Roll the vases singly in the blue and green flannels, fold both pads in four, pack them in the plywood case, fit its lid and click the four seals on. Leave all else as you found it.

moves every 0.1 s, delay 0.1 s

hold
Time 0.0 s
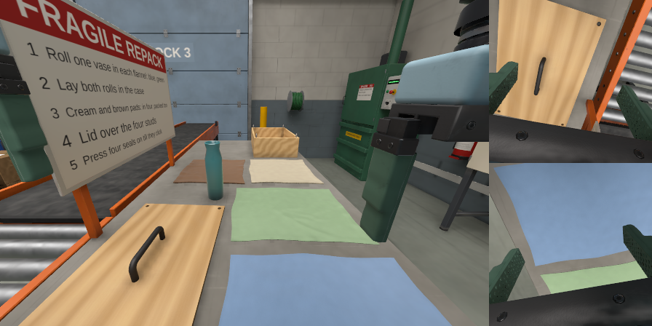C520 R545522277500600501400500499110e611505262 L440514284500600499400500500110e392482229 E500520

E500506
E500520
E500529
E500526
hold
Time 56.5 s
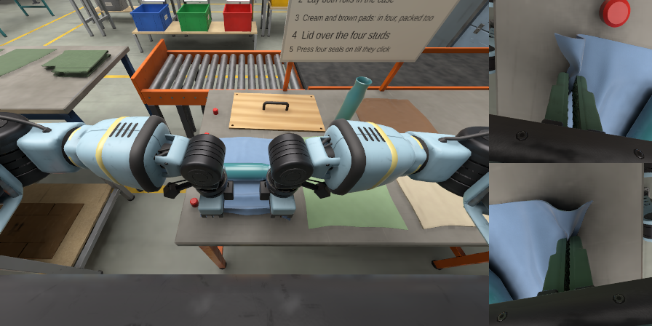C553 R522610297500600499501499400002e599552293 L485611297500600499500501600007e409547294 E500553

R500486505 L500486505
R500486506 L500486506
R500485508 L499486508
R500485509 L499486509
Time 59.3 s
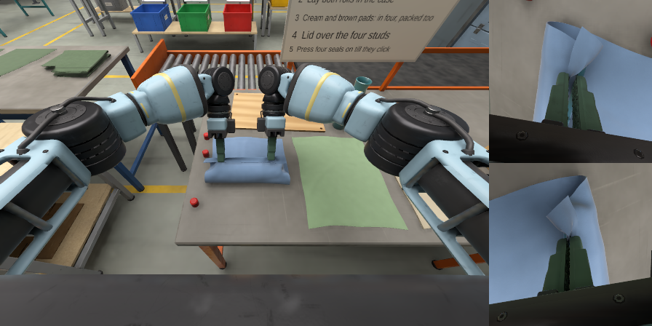C553 R522602334499586449501449414002e569547301 L485602332501586449500551586007e437547300 E500553

hold
hold
hold
R501500501501500499512 L500500501501500501507
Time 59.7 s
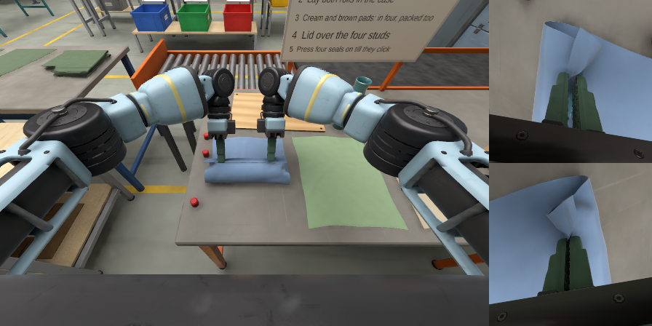C553 R522602334500586449501449414002e569547301 L485602332501586449500551586007e437547300 E500553

R501500502501501499520 L499500502502500501515
R500500504503501500500 L500500504503500500500
R499501505505500500511 L500501506504500500508
R500501507506500500500 L501501507507500500500
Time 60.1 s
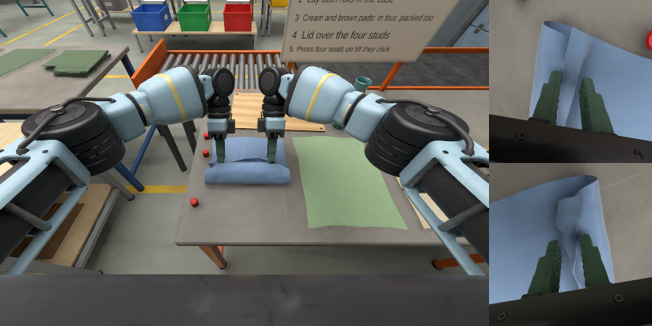C553 R522602335499588452500452412029e570547301 L485603333500587452499548587029e436546300 E500553

R500501509508500500500 L501501509509500500500
R500499510511500500500 L500499511511500500500
R500497511513500500500 L500497512513500500500
R500492512514500500500 L500491512514500500500
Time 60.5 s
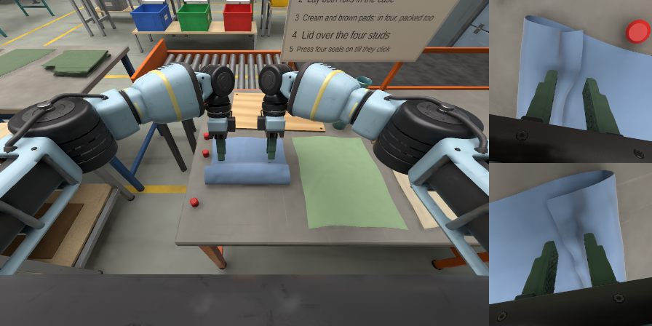C553 R522602340500595467499467405030e575544300 L485602338500595467499533595030e432544300 E500553

R500487511513500500504e513485500 L500487510513500500504
R502486506510500500500 L499486506510500500500
R503487501507500500506 L496486501507500500508e487487499
R506484498507500500500 L494483498507500500500
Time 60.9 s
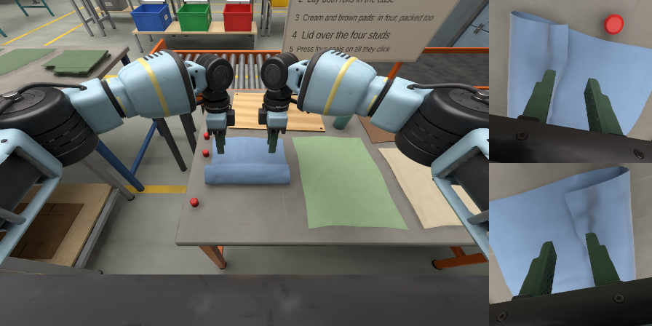C553 R523597342500598482500482402038e579540300 L485597341500598482499518598039e428540300 E500553

R508480496508500500504 L492480497508500500504
R510481494507500500500 L490481495507500500500
R511483493506500500503 L489482493506500500504
R513485490505500500500 L487484490505500500500
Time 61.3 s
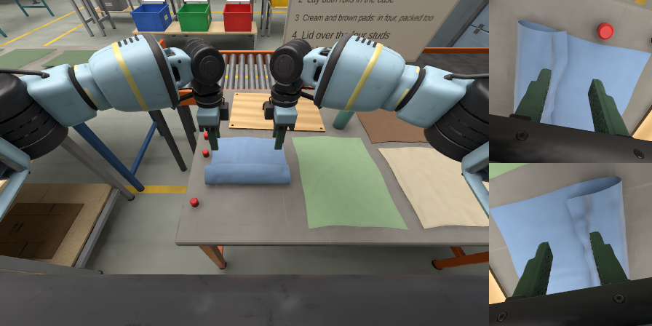C553 R526589341500600493500493400045e588535299 L481589339499600493499507600047e419535299 E500553

R514486488504500500503 L486486488504500500500
R513488488 L487489488502500500500
R511492490502500499500 L489492490502500500503
R509495492 L491495492
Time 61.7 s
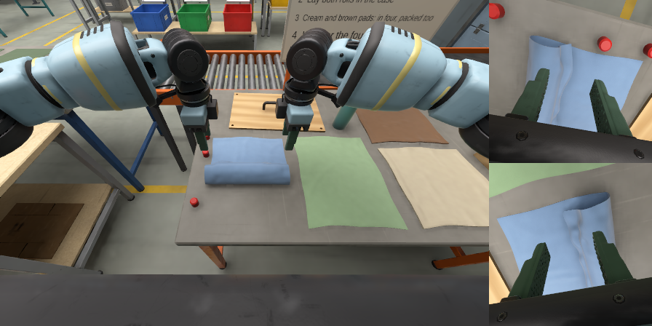C553 R532583336500600499499499400048e597532295 L475584334500600499499501600050e410531296 E500553

R507497494501500500500 L493497494501500500500
R503498497 L496498497
R501499499
hold
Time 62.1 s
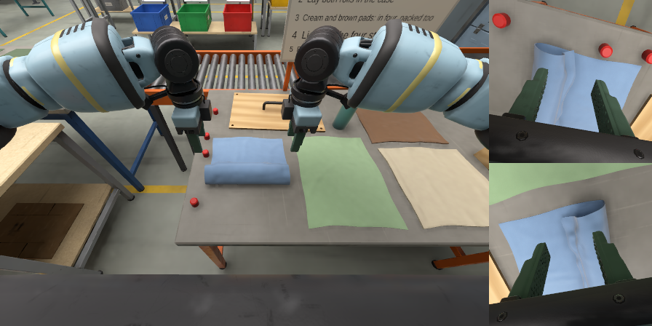C553 R535582334500600500499500400048e601531294 L472582332500600500499500600050e406531294 E500553

hold
R503500502500500500507 L502500498501498498500e498497499
R507500504500500500518 L505500496503495496503
R512500507 L507500495505491495500
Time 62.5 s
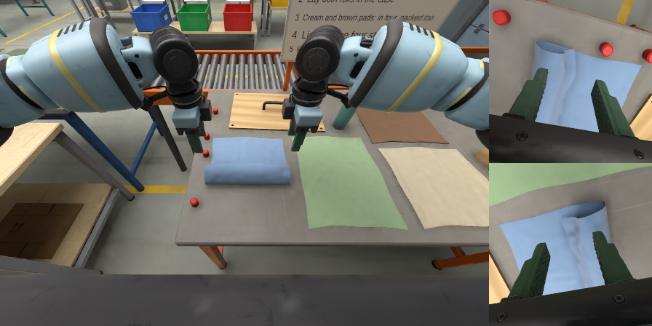C553 R536582334500600500499500400055e601531293 L473582331501600502497499600051e405530293 E500553

R514500509500500500514e506497497 L508501494506489494500
R515500509 L509501493507488493500
R515500509500500500511 L509501493508488492503
R515500509 L509501494507488492500
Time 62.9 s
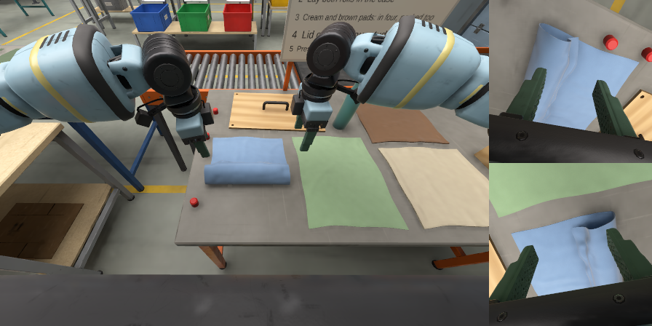C553 R542581338500600500499500400084e604531292 L477582329510599512479490597056e401531292 E500553

R515500510500500500511 L509501495507488492500
R515500510 L509501495507488493500
R515500509500500500508 L508502495507488493503
R513500508 L508502495507488492500e495503497
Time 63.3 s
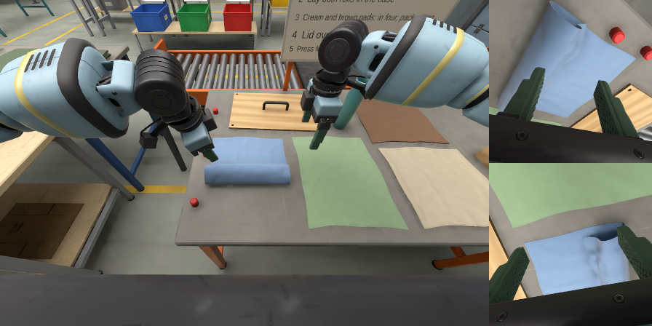C553 R548581342500600500499500400105e606531291 L481583326517595526460483590059e398533290 E500553

R511500507500500500503 L508502496507488492500e497502498
R508499505 L509502497507488493500
R506500503 L509503497507487493503
R503500502 L508503497507488493500
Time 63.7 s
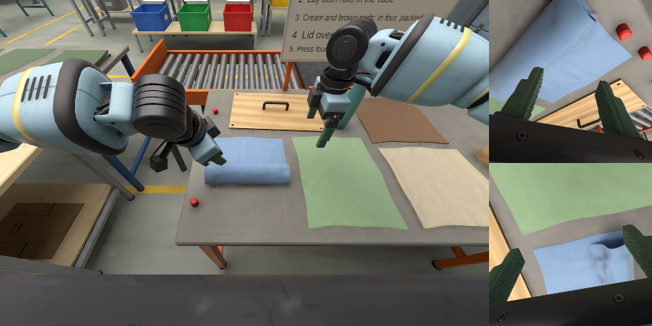C553 R553581345500600500499500400110e608531290 L485584324521588542440478577062e397536289 E500553

L508503497507488493500
L508503498507488492500
L508503499507488492503
L507503500507488493500
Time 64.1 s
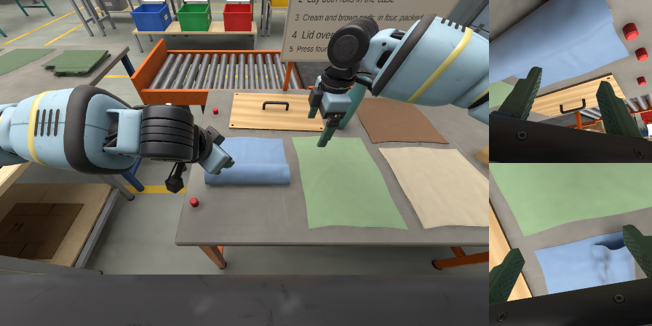C553 R553581345500600500499500400110e608531290 L488585324522582553426478564065e398539290 E500553

L507503500507488493500
L507502501507488493500
L508503501507488493503e514510506
L508503501507487493500
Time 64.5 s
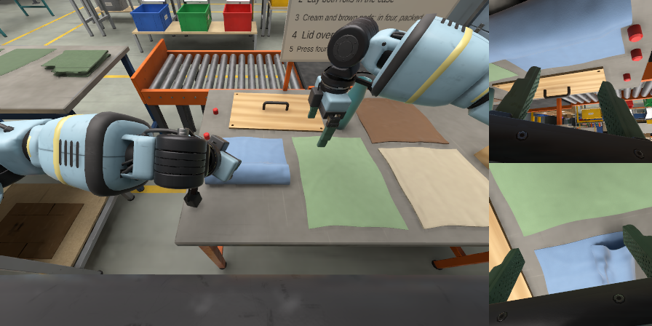C553 R553581345500600500499500400110e608531290 L491586324519573566414481547068e403545292 E500553

L509503501507487493500
L509503502507488492500
L509504502507488492503
L508505502507488493500
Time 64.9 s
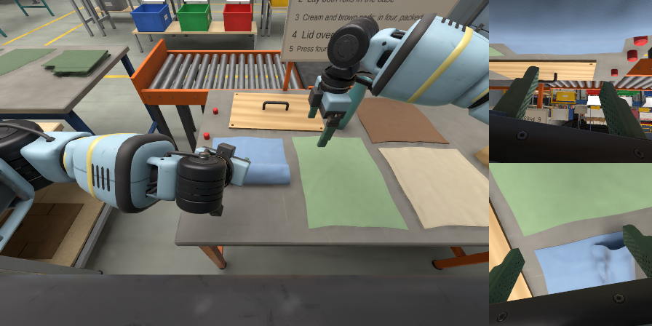C553 R553581345500600500499500400110e608531290 L495588325514563576405488527071e410550294 E500553

L507506501507488493500
L505508501507488493500e519515501
L504510501507488494500e518514501
L502511500505492496500
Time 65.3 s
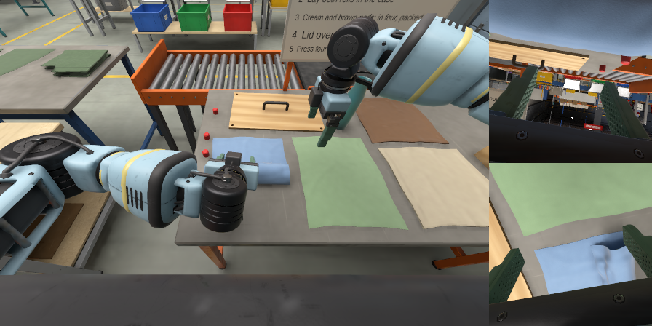C553 R553581345500600500499500400110e608531290 L498591325505554584400496508071e419558295 E500553

L500513500503495497500
L499513500
L500512500
L500507500
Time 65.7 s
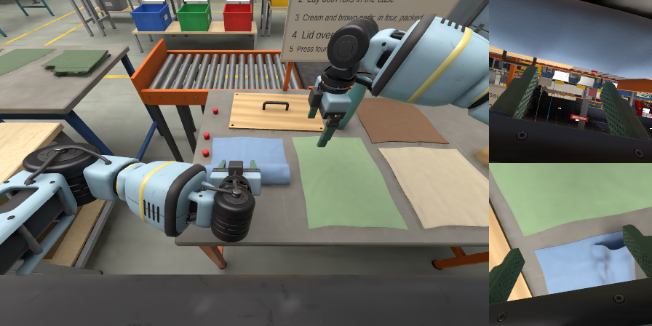C553 R553581345500600500499500400110e608531290 L498596325501550587400500501071e423563295 E500553

L500503500
hold
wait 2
L500501500
L500502500
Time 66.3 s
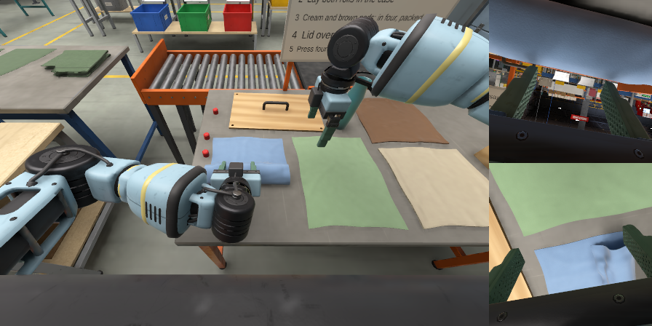C553 R553581345500600500499500400110e608531290 L498598325501550586400500501071e422564294 E500553

L500503500
L500503500
L500502500
L500502500
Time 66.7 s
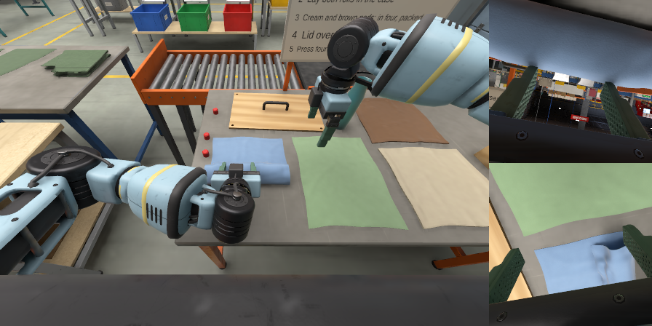C553 R553581345500600500499500400110e608531290 L498599325501550586400500501071e422565294 E500553

L500502500
L500502500
hold
hold
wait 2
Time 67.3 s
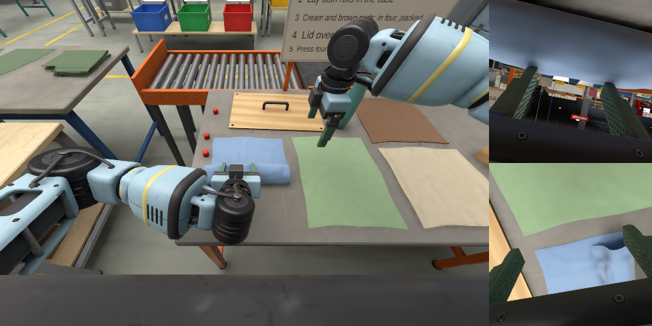C553 R553581345500600500499500400110e608531290 L498599325501550587400499501071e423565294 E500553

hold
L500501503
L500501508
L500501512500501499500
L500502514
L500503515
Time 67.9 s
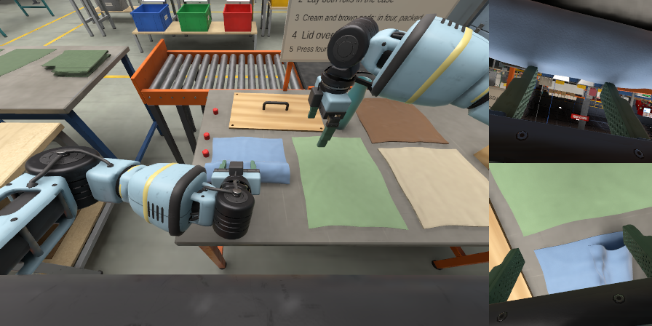C553 R553581345500600500499500400110e608531290 L498599329502549587400500502071e421565294 E500553

L501504514
L501504513
L500504513
L500504513
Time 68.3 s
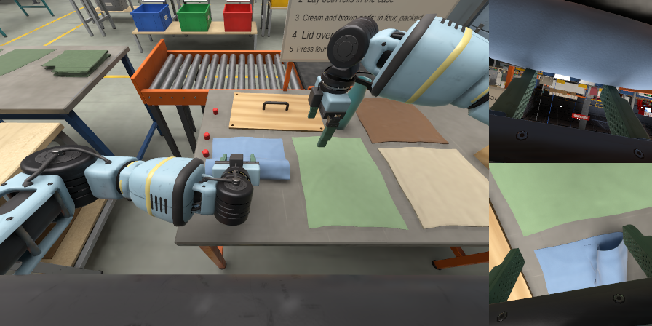C553 R553581345500600500499500400110e608531290 L498599334502549587400500502071e421564294 E500553

L501504513
L500503512
L500502512
L500504512
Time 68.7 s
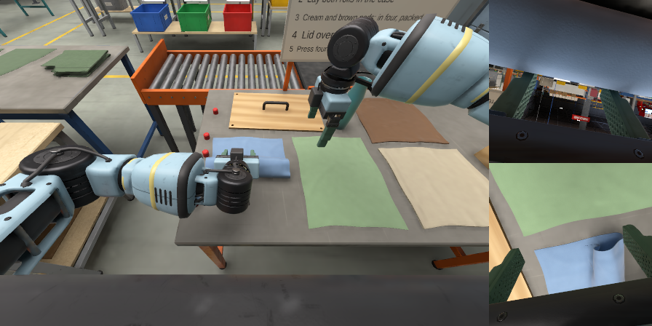C553 R553581345500600500499500400110e608531290 L498600340502550587400500502071e421564294 E500553

L501505513
L501505513
L500505512
L500506512
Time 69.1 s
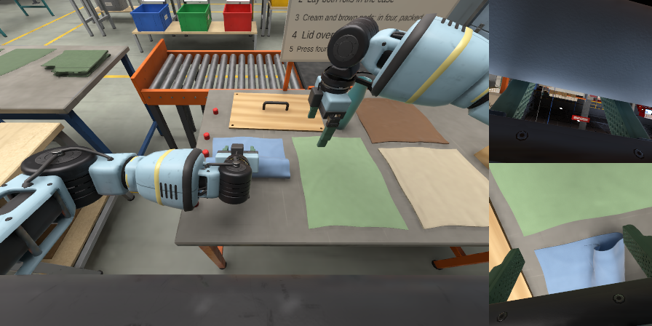C553 R553581345500600500499500400110e608531290 L498602345502550587400500502071e421565294 E500553

L500506513
L500506513
L501506512
L500506512
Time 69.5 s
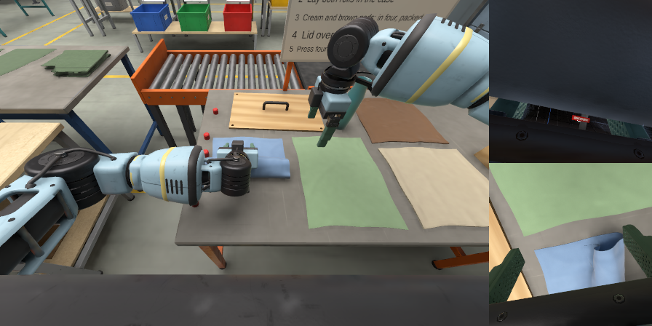C553 R553581345500600500499500400110e608531290 L498605351502550587400501502071e422566294 E500553

L500506512
L500506512
L500508512
L500507511
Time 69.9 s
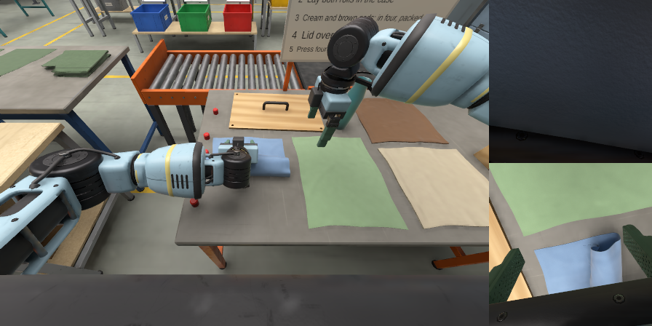C553 R553581345500600500499500400110e608531290 L499607357502550586400500502071e423566294 E500553

L500506506
hold
hold
hold
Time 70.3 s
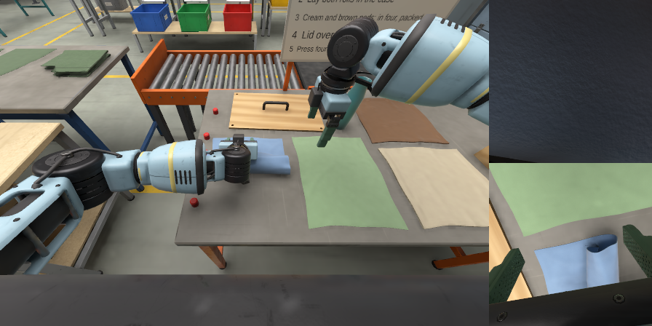C553 R553581345500600500499500400110e608531290 L499608360502551586400501502071e424566294 E500553

hold
L500496500
L500489501
L500481500e498489503
L500479494e498487504
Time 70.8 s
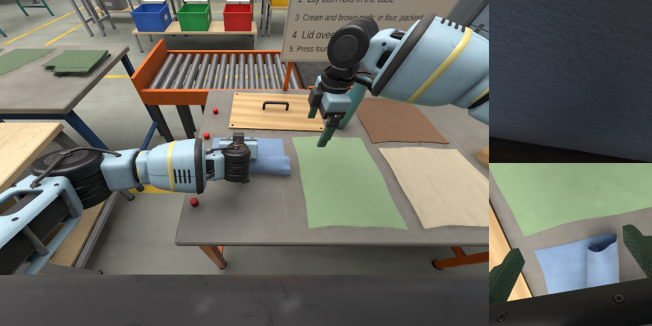C553 R553581345500600500499500400110e608531290 L499605360502550586400501502071e424564295 E500553

L500480485
L500483477
L500486474
L500490473498500501500
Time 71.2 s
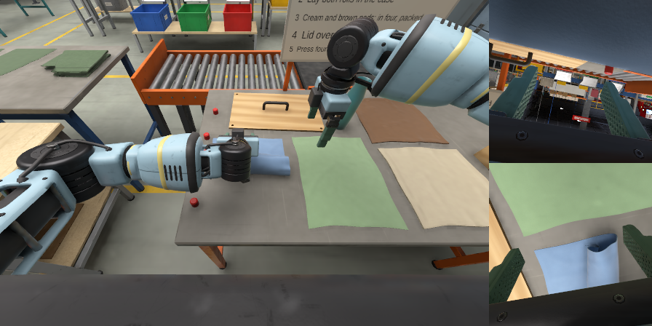C553 R553581345500600500499500400110e608531290 L499597354502550587400501502071e422562295 E500553

L500492473496500501500e499496501
L500493473494499500500e499494502
L499496473493499500500
L499497473493500501500
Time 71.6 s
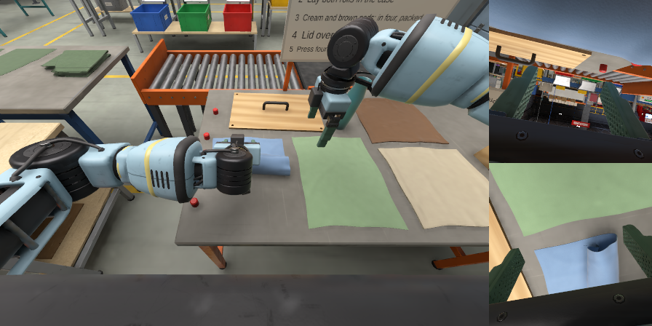C553 R553581345500600500499500400110e608531290 L499593340502556583400500502071e421560295 E500553

L499498475494500501500
L500499479495500500500
L500500484496500500500
L500500489
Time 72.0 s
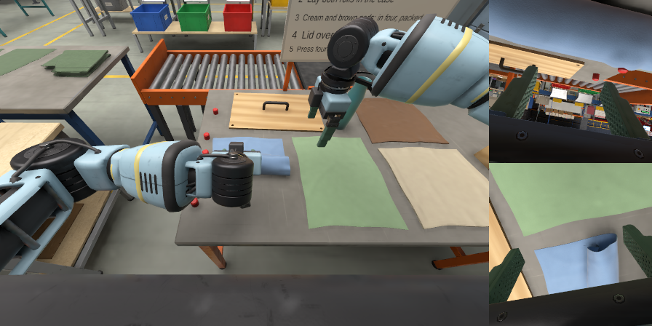C553 R553581345500600500499500400110e608531290 L498592331501562579400500502071e421561295 E500553

L500500495
hold
hold
L500502500496500500500
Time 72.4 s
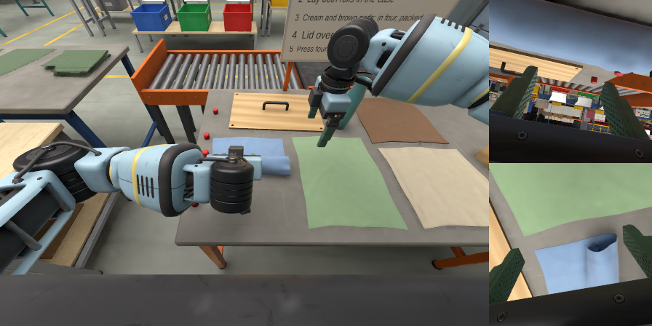C553 R553581345500600500499500400110e608531290 L498592328501563577400500502071e421562295 E500553

L500503499493500500500e500496501
L500506498490500500500
L500509498487500500500
L499512498485500501500
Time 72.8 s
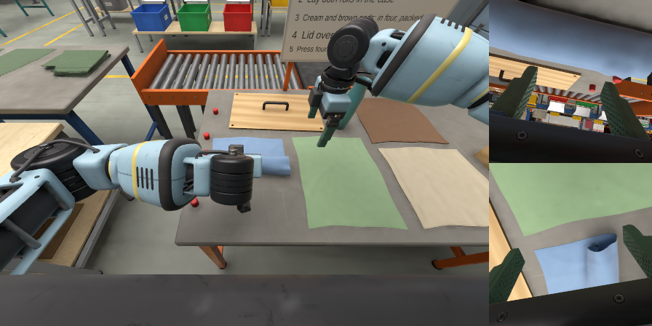C553 R553581345500600500499500400110e608531290 L498593327501570571400500502071e421561295 E500553

L499513499486500501500
L500514499490500500500
L500514500494499500500
L500511502497500500500
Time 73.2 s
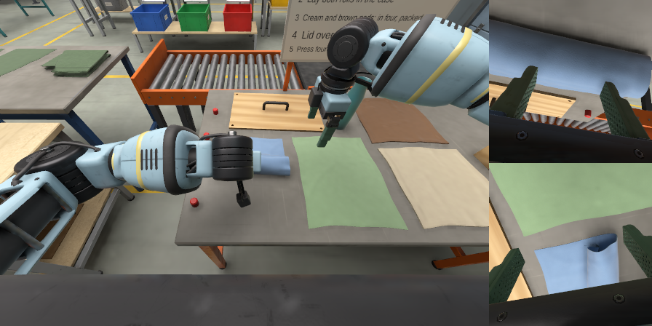C553 R553581345500600500499500400110e608531290 L498599327501583556400499502071e421563294 E500553

L500509502
L499506502
hold
hold
